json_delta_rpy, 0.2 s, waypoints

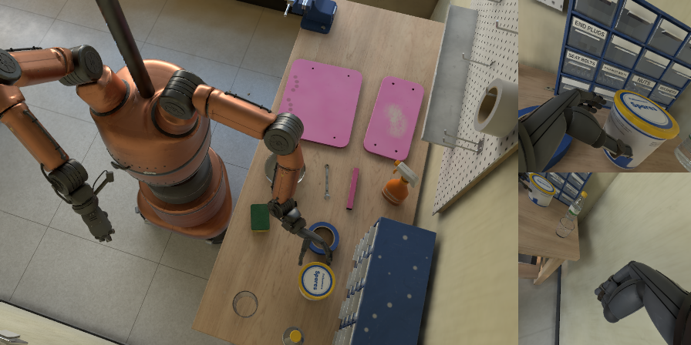R 462 118 320, -1 0 -100, 71 70 -1, 0, tips 18 37 67, 14 40 105, 5 36 63, -8 34 56. L 315 691 77, 89 31 -33, 32 -95 -1, 79, tips 13 8 104, 18 -82 105, 3 -84 105, -11 -84 102. Camera 643 626 1519, -37 -13 -92, -31 95 -1

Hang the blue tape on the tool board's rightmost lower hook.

{"right": {"position": {"x": 0.3, "y": -0.2, "z": 0.1}, "thumb": {"thumb_x": 0.4, "thumb_y": 0.6, "thumb_z": 0.5}, "index": {"index_x": -0.4, "index_y": 0.9, "index_z": 0.6}, "middle": {"middle_x": -0.4, "middle_y": -0.2, "middle_z": -0.6}, "ring": {"ring_x": 0.4, "ring_y": -0.1, "ring_z": 0.2}}, "left": {"position": {"x": -20.3, "y": -7.9, "z": 3.9}, "rotation": {"roll": -0.9, "pitch": 7.5, "yaw": -3.1}, "grip": 0.76, "thumb": {"thumb_x": 0.0, "thumb_y": -7.8, "thumb_z": 1.2}, "index": {"index_x": 0.0, "index_y": 11.0, "index_z": 0.0}, "middle": {"middle_x": 0.0, "middle_y": 12.0, "middle_z": 0.0}, "ring": {"ring_x": 0.0, "ring_y": 12.0, "ring_z": 0.0}}}
